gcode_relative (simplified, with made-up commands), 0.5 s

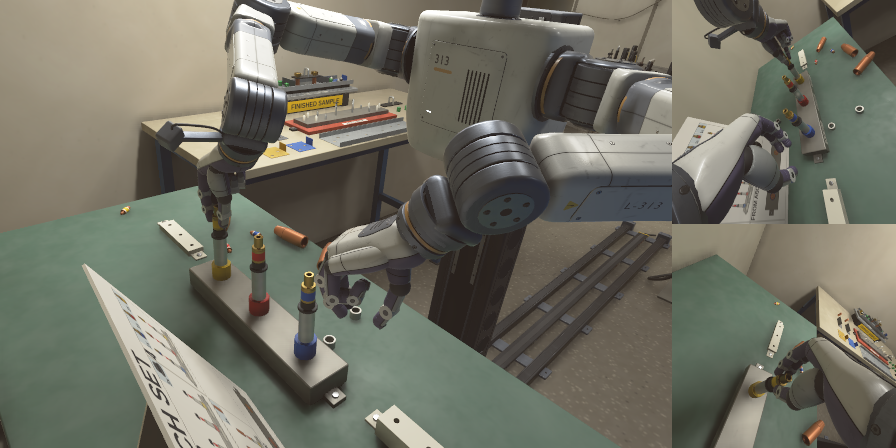R 579 -103 152, 0 0 -100, -12 -99 0, 10, tips 13 34 125, 24 59 126, 6 59 125, -10 43 56, -22 41 51. L 573 219 173, 0 0 -100, -35 94 0, 29, tips 15 -25 124, 24 -69 125, 6 -69 125, -10 -41 66, -21 -39 60. Base. Camera 879 488 502, -60 -64 -48, -75 66 7

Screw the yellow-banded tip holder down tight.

T1 G91 G1 X-0.2 Y-0.5 Z-0.6 A0.0 B-0.1 C37.5 S23.5
T1 M100 (thumb) -2.4 -14.6 2.6
T1 M100 (index) 1.6 11.8 2.2
T1 M100 (middle) -0.1 10.6 1.8
T1 M100 (ring) 0.1 -0.7 3.8
T1 M100 (little) -0.7 0.3 1.9
T2 G91 G1 X0.0 Y0.0 Z0.0 A0.0 B0.0 C0.0 S29.0
